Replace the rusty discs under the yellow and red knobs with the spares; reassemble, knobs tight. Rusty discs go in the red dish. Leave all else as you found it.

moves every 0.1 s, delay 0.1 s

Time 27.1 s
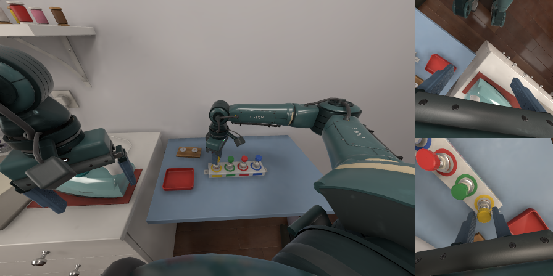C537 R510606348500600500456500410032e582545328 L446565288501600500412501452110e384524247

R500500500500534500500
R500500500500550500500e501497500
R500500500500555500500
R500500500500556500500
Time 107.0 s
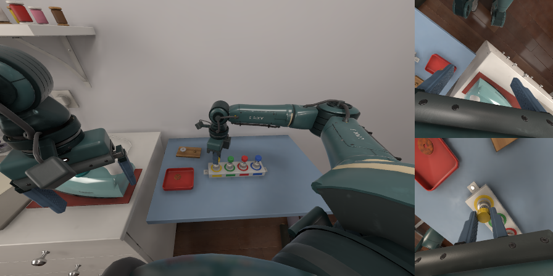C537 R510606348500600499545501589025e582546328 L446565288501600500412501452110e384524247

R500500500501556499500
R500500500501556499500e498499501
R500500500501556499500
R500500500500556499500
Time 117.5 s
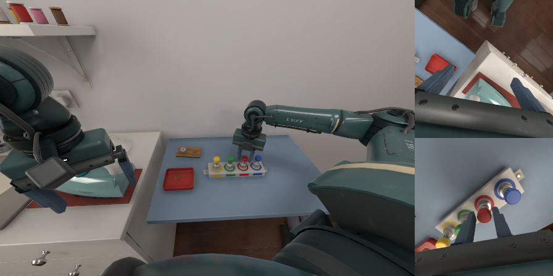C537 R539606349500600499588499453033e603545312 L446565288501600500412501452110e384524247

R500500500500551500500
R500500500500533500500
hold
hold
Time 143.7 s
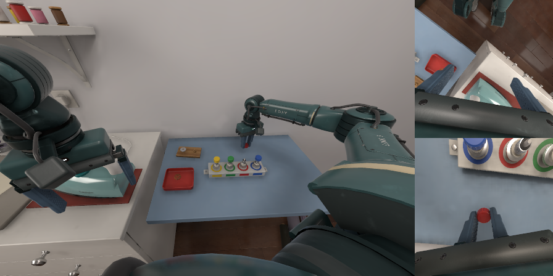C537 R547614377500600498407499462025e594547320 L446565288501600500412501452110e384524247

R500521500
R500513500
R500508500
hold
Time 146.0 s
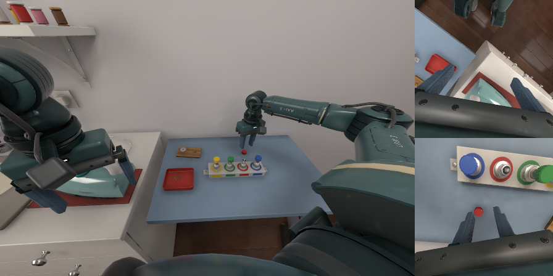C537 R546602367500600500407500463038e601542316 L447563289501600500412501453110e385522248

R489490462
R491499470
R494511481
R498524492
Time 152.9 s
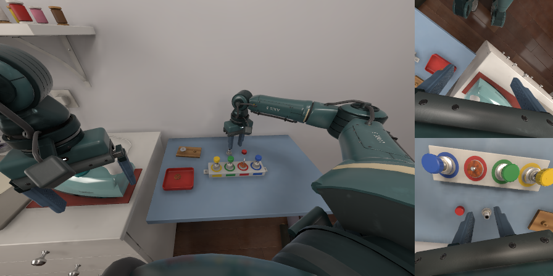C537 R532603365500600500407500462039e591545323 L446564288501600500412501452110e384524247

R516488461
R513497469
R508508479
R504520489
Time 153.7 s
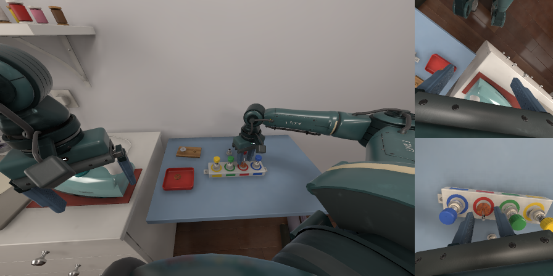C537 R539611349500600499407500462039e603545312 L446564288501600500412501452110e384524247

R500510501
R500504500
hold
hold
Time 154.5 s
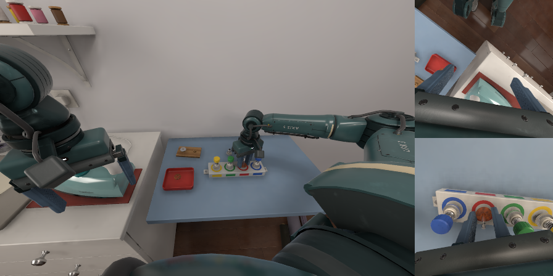C537 R539615349500600499407500462029e603547313 L446564288501600500412501452110e384524247

hold
R500500500500500500492
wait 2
R500491500
R500481500
R500471500
R499466500
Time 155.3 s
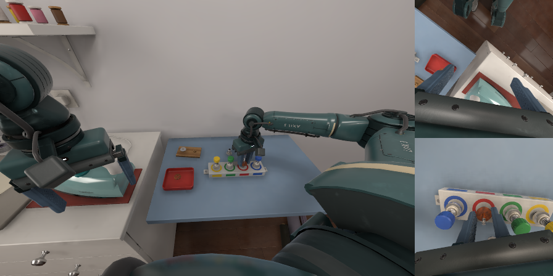C537 R539611349500600499407500462029e603546312 L446564288501600500412501452110e384524247

R495469499e498492503
R487476497e493493508
R473486493
R459495490
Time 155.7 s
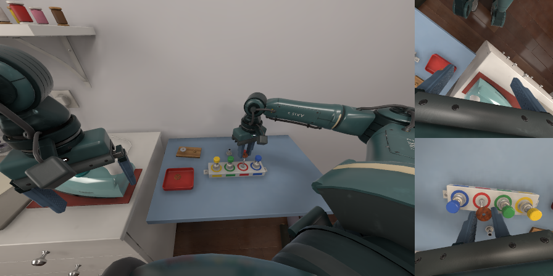C537 R536599348500600499407500463029e602543314 L446565288501600500412501452110e384524247

R451502488
R448506487
R447507487
R447507487e454501524
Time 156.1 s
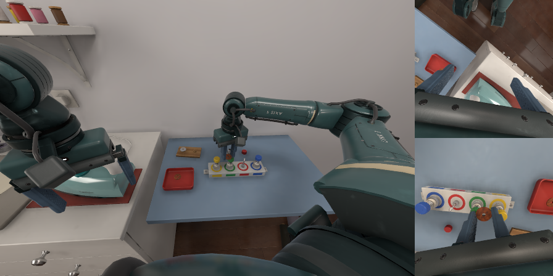C537 R518598344501600499407500462029e589544324 L446565288501600500412501452110e384524247

R447507487e454501520
R447506487
R447508487
R449512487
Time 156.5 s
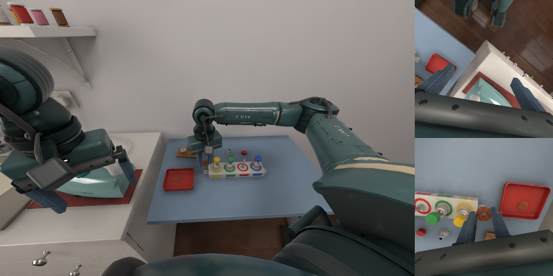C537 R497600339501600499407500463029e571544333 L447563289501600500412501453110e385522248

R455518489
R464525491
R479526495
R490521498
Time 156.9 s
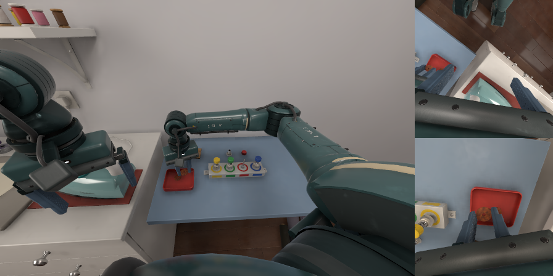C537 R478608335501600499407500463029e552549336 L447564289501600500412501453110e385523248

R498512499
hold
hold
hold
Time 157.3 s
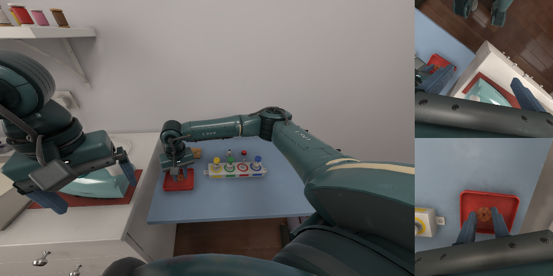C537 R475614334500600499407500463029e550552336 L447564289501600500412501453110e385523248

R500505500
R500511499
R500517498
R499518499
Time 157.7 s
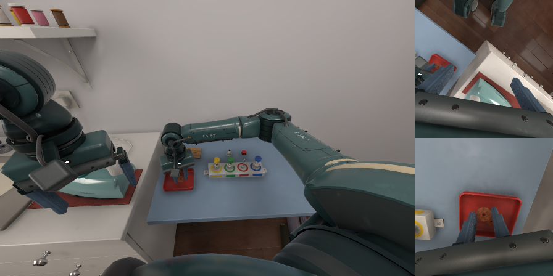C537 R476617334500600499407500463029e550553335 L447564289501600500412501453110e385523248

R500515499
R500509500
R500504500
hold
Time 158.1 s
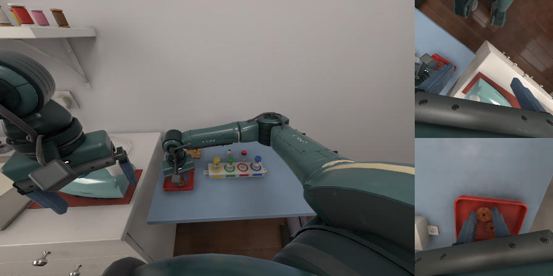C537 R475622333500600499407500463029e549556335 L447564289501600500412501453110e385523248

hold
hold
R500500500500500500510
R500500500500500500508
hold
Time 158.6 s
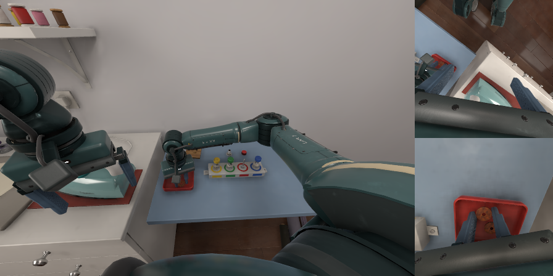C537 R475622333500600499407500463035e549556335 L447564289501600500412501453110e385523248

hold
R500496500
R500489500
R500480501500500500506
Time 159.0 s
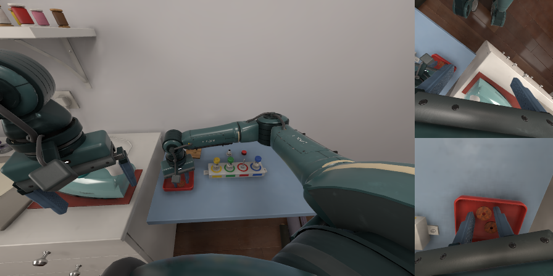C537 R475621333500600499407500463037e549556335 L447564289501600500412501453110e385523248

R500473502
R499472509
R498477520
R497484531
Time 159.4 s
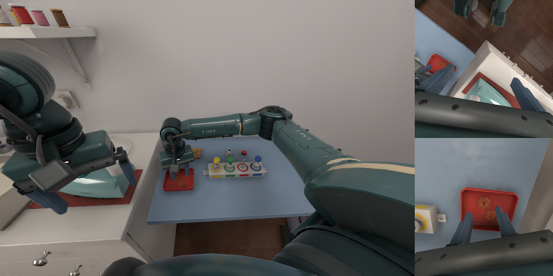C537 R475611336500600499407500463043e550551336 L447564289501600500412501453110e385523248

R496491541
R496496547
R496498550
R495500550
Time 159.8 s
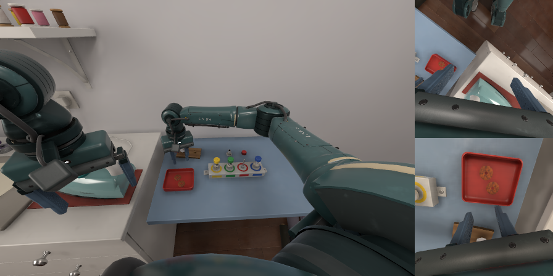C537 R474607353500600499407500463043e547549336 L447564289501600500412501453110e385523248

R495501550
R495505547
R496510541
R497515530
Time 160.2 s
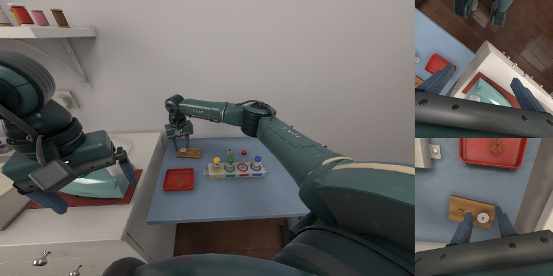C537 R472608373500600498407500463043e537548335 L447564289501600500412501453110e385523248

R499517517
R500514507
hold
R499502501
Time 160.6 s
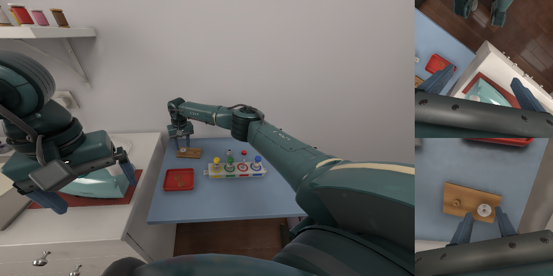C537 R472614380500600499407500463043e529550333 L447564289501600500412501453110e385523248

hold
hold
R500507500
R500513501
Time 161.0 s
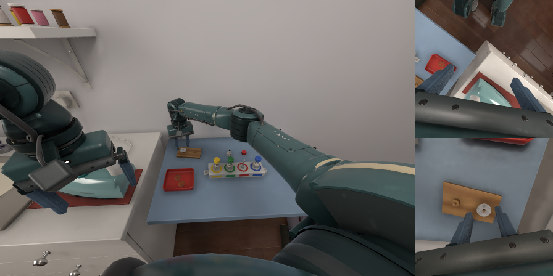C537 R471614380500600499407500463043e529551333 L447564289501600500412501453110e385523248

R499514500500500499500
R499510500
R500505500
R501502501
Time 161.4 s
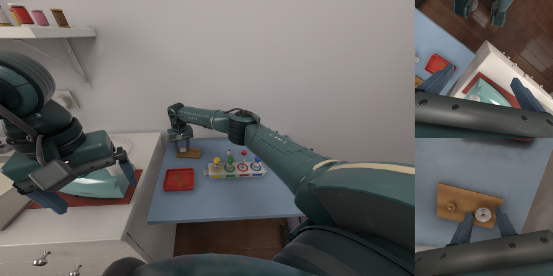C537 R471620380501600499407501463043e527553332 L447564289501600500412501453110e385523248

hold
R500500500500500500478
hold
hold
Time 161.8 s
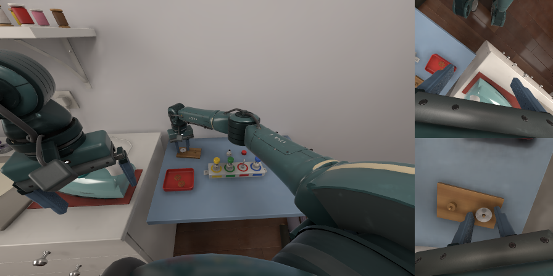C537 R471620380501600499407501463035e527553332 L447564289501600500412501453110e385523248

hold
hold
hold
hold
R500500500500500500490
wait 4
R500493500
R500485500
R503477499
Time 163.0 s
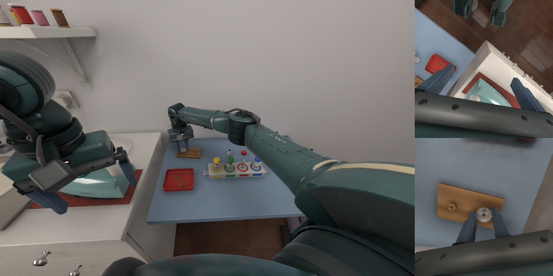C537 R471619380501600499407501463029e527553333 L447564289501600500412501453110e385523248

R507474497
R519475492
R530479486
R540485482
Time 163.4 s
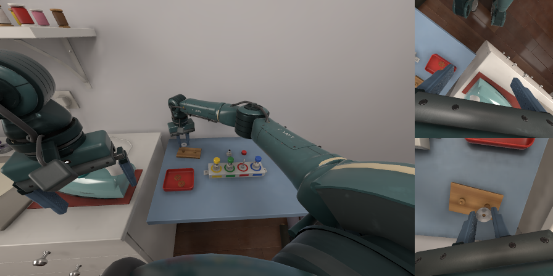C537 R475609379501600500407501463029e535548335 L447564289501600500412501453110e385523248

R544489481
R546491480
R547492480
R547492480
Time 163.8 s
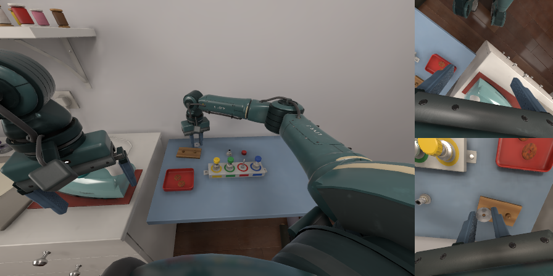C537 R492603371501600500407501463029e558546336 L447564289501600500412501453110e385523248

R546493480
R546493480
R546493480
R546492480
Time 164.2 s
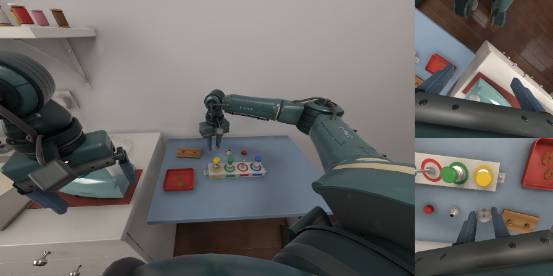C537 R511600362501600500407501463029e579544330 L447564289501600500412501453110e385523248

R546493480
R545495481
R542498482
R532505486
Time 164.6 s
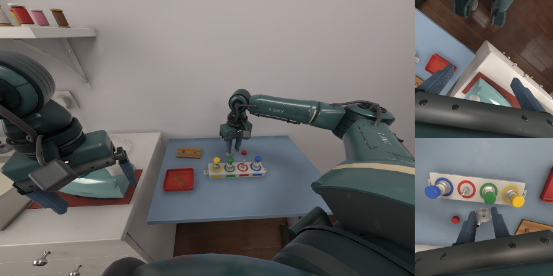C537 R531597354501600500407501463029e597543320 L447564289501600500412501453110e385523248

R521512491
R510516496
R503515499
R500509500
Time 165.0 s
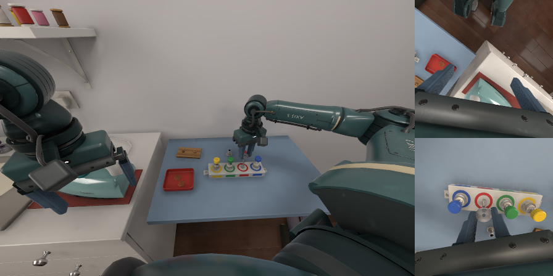C537 R540601349501600499407501463029e605542312 L447564289501600500412501453110e385523248

hold
hold
R500502500
R500504501
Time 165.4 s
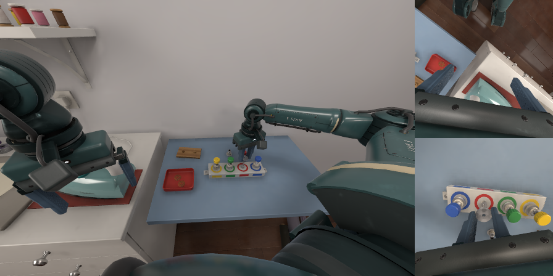C537 R540603349501600499407501463029e605543313 L447564289501600500412501453110e385523248

R500505500
R500505500
R500508500
R500512500
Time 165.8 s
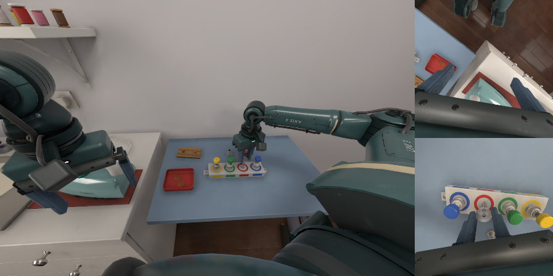C537 R541605349501600499407501463029e605543313 L447564289501600500412501453110e385523248

R500517500
R500519500
R500517500
R500513500
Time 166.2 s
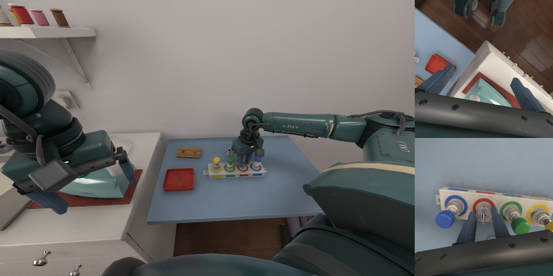C537 R541612349501600499407501463029e604545313 L447564289501600500412501453110e385523248

R500507500
hold
R500501500
hold
R500501500500500500510
hold
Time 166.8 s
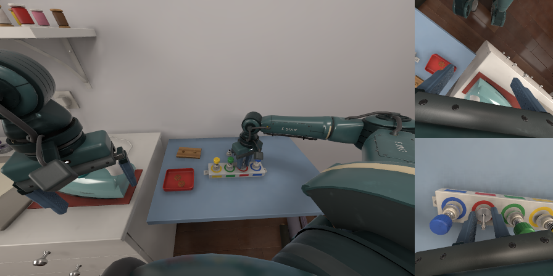C537 R541615349501600499407501463029e604546313 L447564289501600500412501453110e385523248

hold
hold
R500498500
R500492500
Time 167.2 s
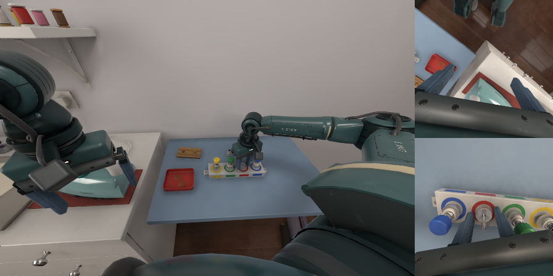C537 R541615349501600499407501463039e604546313 L447564289501600500412501453110e385523248

R500483500
R500471500
R500463501
R498467504
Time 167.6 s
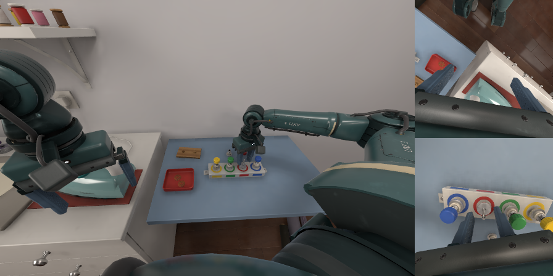C537 R541606349501600499407501463039e604544313 L447564289501600500412501453110e385523248

R496477509e497493505
R492492520
R488503532500500500500
R484514540
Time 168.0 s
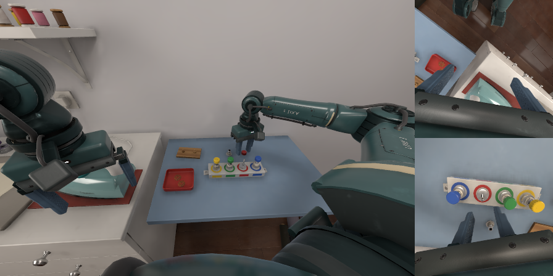C537 R538598356501600499407501463039e602542315 L447564289501600500412501453110e385523249

R482519543
R484525541
R486528535
R491526523
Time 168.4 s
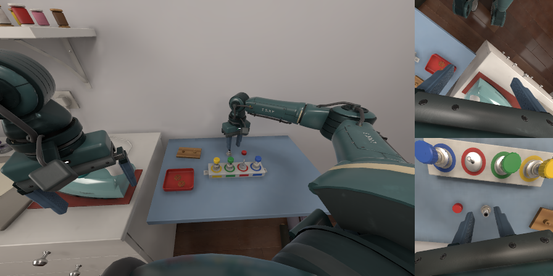C537 R532607373501600499407500463039e590545324 L447564289501600500412501453110e385523248

R496521512
R499512505
hold
hold
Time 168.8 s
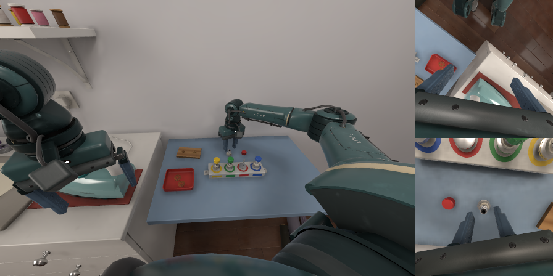C537 R530614377501600499407500463039e584549327 L447564289501600500412501453110e385523248

hold
R500507499
R500514499
R501520499
R500520500
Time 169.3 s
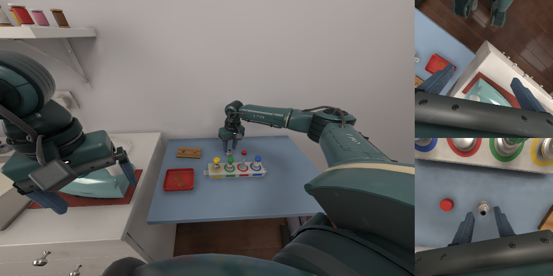C537 R530617377501600499407500463039e584550327 L447564289501600500412501453110e385523248

R500516500
R500510500
R500504500
hold
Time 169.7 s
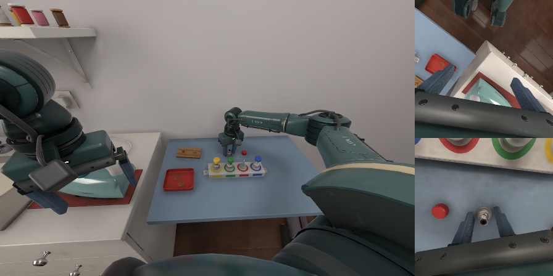C537 R530623377501600499407500463039e583552327 L447564289501600500412501453110e385523248

R500501500
R500501500500500500482
hold
hold
hold
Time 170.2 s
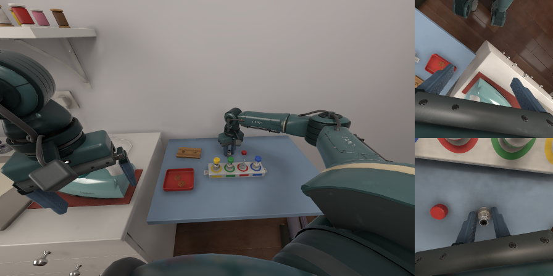C537 R530623377500600499407500463029e583552328 L447564289501600500412501453110e385523248

hold
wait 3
R500494500
R500486500
R500474500e504487500
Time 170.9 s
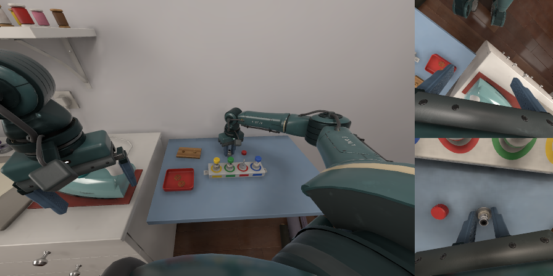C537 R530623377501600499407500463029e583552327 L447564289501600500412501453110e385523248

R501467498
R504465490
R508467480
R512471469
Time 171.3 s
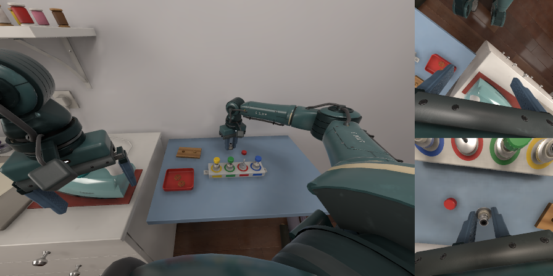C537 R531610375501600500407500463029e586546327 L447564289501600500412501453110e385522248

R515475461
R517481458
R516486459
R513494466
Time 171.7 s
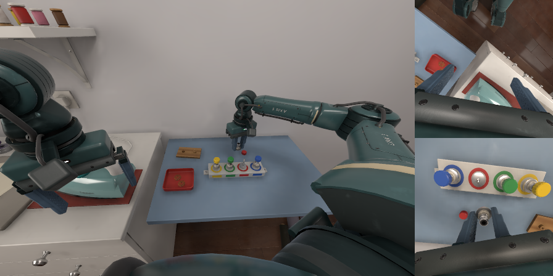C537 R536600360501600500407501463029e598543319 L447564289501600500412501453110e385522248

R510503475
R505510487
R502513495
R500509499
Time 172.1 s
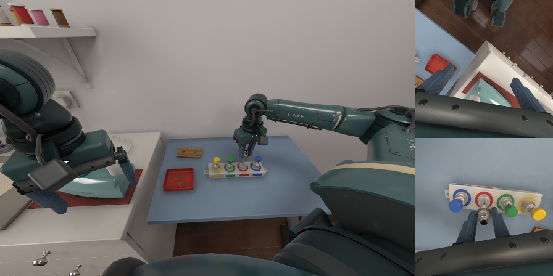C537 R540600350501600500407501463029e605542312 L447564289501600500412501453110e385522248

hold
hold
hold
R500502501
R500504501
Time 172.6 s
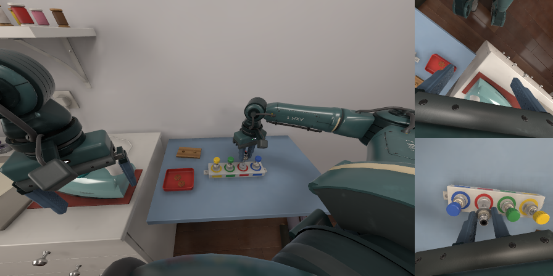C537 R541602349501600499407500463029e605542312 L447564289501600500412501453110e385522248

R500504500
R500504500
R500505500
R500507500
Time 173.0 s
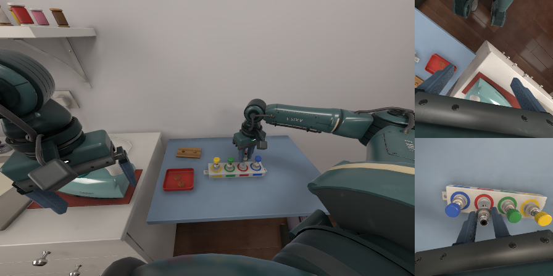C537 R541604349501600499407500463029e605543312 L447564289501600500412501453110e385522248

R500510500
R500513500
R500514500
R500514500
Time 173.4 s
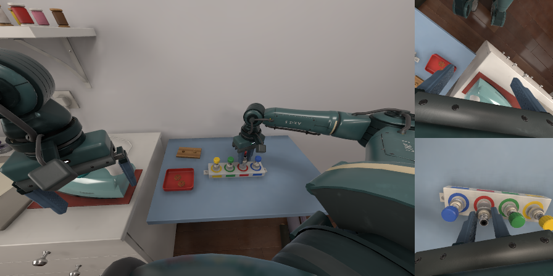C537 R541608349501600499407500463029e605544313 L447564289501600500412501453110e385522248

R500512500
R500509500
hold
R500501500
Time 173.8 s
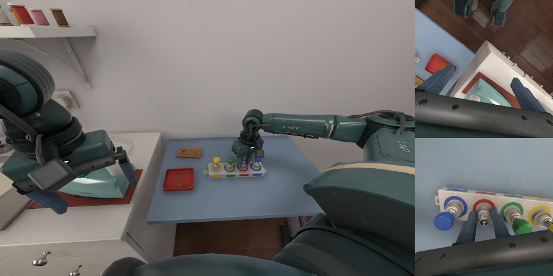C537 R541613349501600499407500463029e604545313 L447564289501600500412501453110e385522248

hold
hold
R500500500500500500510
hold
